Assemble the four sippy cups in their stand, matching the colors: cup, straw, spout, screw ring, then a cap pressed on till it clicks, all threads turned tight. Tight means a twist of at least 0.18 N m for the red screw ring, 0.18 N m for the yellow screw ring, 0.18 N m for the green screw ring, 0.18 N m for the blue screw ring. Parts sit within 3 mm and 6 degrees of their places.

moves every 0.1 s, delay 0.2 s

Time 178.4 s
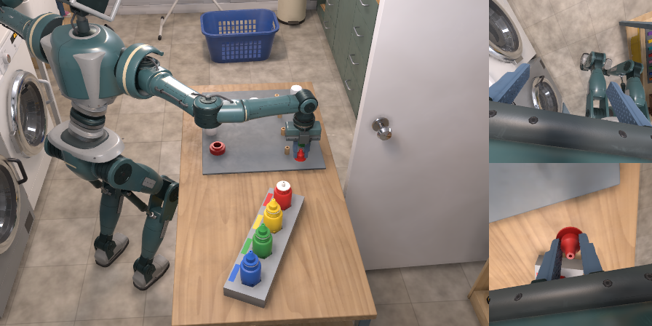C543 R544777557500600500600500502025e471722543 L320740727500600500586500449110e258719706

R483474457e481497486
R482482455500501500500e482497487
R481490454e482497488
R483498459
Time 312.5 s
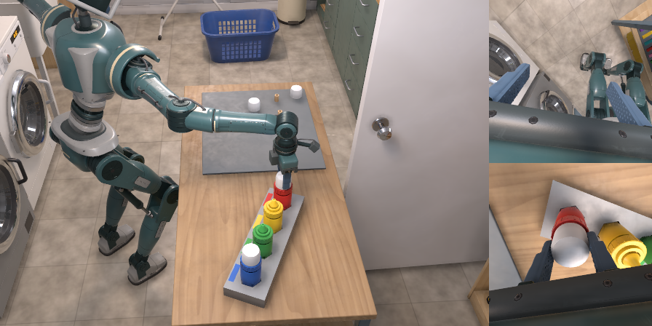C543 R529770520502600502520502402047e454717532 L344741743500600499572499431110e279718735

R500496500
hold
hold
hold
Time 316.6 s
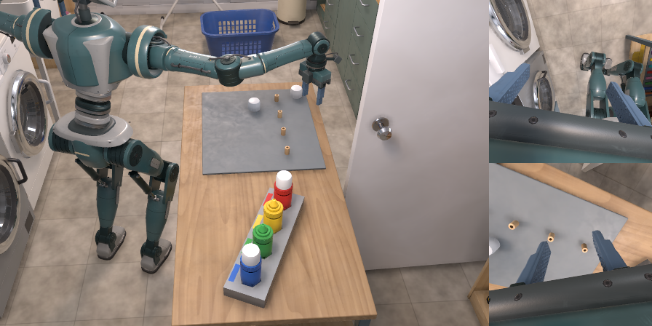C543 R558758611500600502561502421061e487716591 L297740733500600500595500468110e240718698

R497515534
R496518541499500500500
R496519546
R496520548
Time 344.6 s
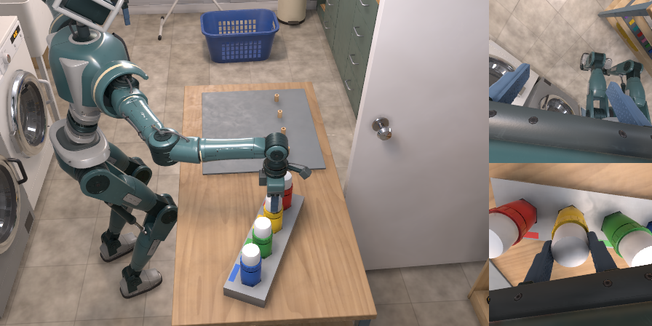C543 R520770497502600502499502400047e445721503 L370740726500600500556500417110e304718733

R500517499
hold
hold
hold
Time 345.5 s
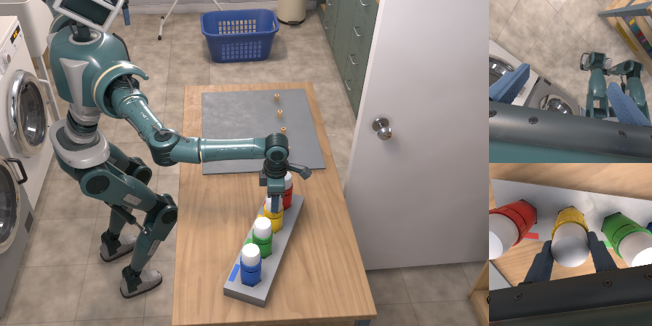C543 R520770497501600502499502400047e445721503 L371740726500600500556500417110e304718733

hold
R499500500
hold
hold
R499502500
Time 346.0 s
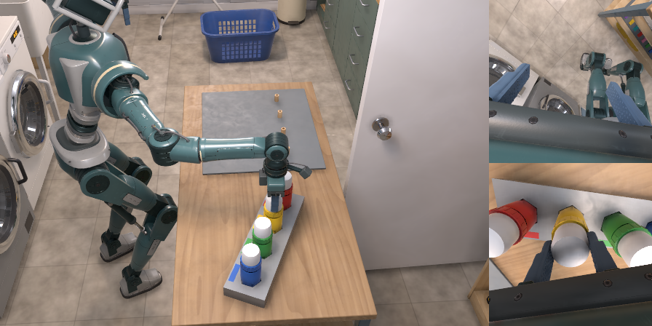C543 R520769497502600502499502400047e445721503 L371740726500600500556500417110e304718733

R499504500500500500514
hold
R500501500
hold
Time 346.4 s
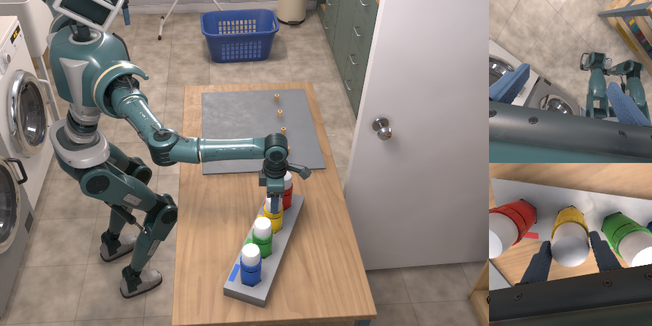C543 R520770496502600502499502400058e444721503 L371740726500600500556500417110e304718733

R500499500
R500491500
R500482500500500500529
R498471502
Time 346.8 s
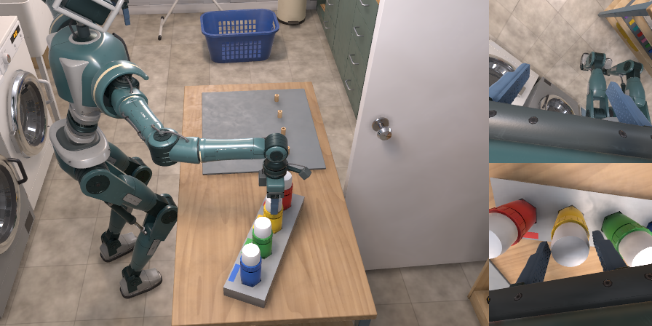C543 R520770496502600502499502400061e444721503 L371740726500600500556500417110e304718733

R493463505499500501500
R483460511
R475463517
R472469517
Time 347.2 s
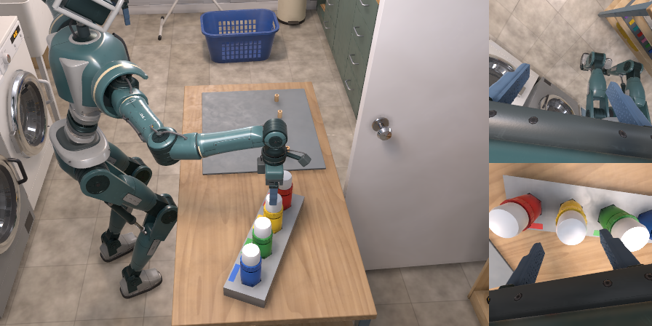C543 R518756498501600502500502400085e445720503 L371740726500600500556500417110e304718733

R476476515499500501500
R483484510
R489491507
R495496503
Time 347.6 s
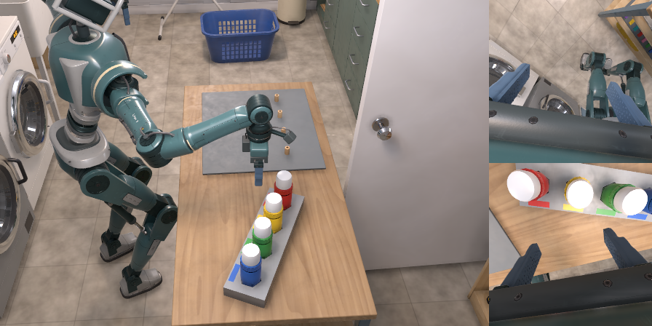C543 R507744504501600500500500400090e438719500 L370740726500600500556500417110e304718733

R498499501
hold
hold
hold
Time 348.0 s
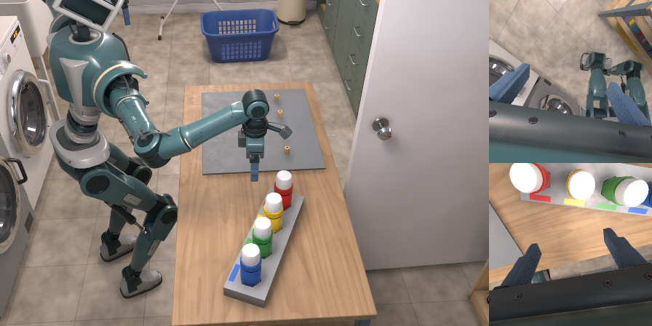C543 R505742506500600500500500400090e437719499 L371740726500600500556500417110e304718733

hold
hold
hold
hold
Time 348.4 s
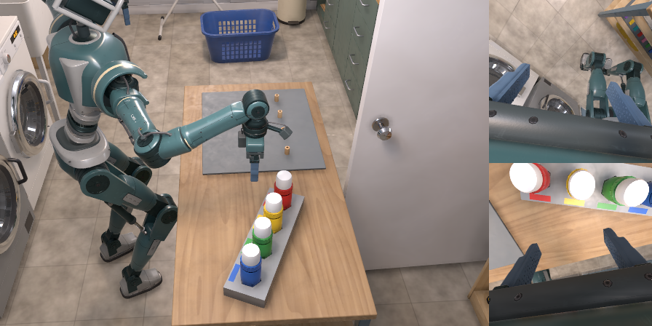C543 R505743506500600500500500400090e437719499 L371740726500600500556500417110e304718733

hold
hold
hold
hold
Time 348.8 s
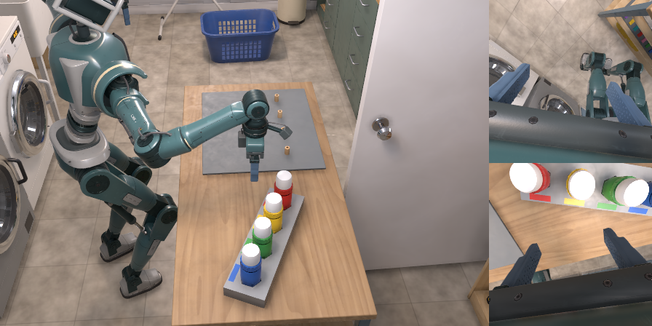C543 R505743506500600500500500400090e437719499 L371740726500600500556500417110e304718733

done
